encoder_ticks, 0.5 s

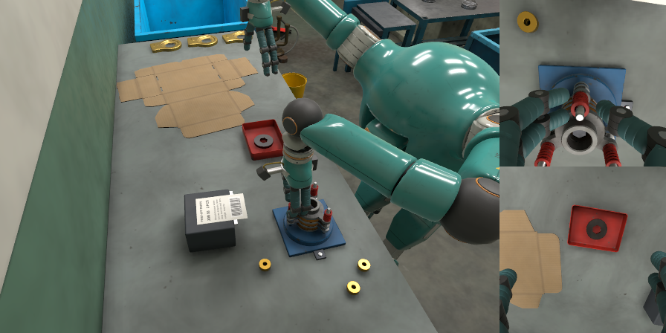R joints 150 87 -85 107 126 -109 -33, 400 -258 272, 0 0 -100, 0 100 0, 126, tips 0 -75 146, 12 74 147, -12 74 147. L joints 124 59 -77 103 -75 92 -30, 488 103 103, 1 1 -100, -20 -98 -1, 25, tips 0 22 145, 12 -21 147, -12 -21 146. Torso joints 386. Base. Camera 778 530 715, -29 -66 -70, -91 42 -1
3758,3043,1084,3271,3479,806,1674,126,0,-75,146,12,74,147,-12,74,147,3460,2722,1169,3218,1200,3095,1707,25,0,22,145,12,-21,147,-12,-21,146,386,0,0,2048

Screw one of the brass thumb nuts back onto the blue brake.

3758,3043,1084,3271,3479,806,1674,126,0,-75,146,12,74,147,-12,74,147,3492,2731,1189,3201,1232,3134,1718,27,0,24,145,12,-23,147,-12,-23,146,386,0,0,2048
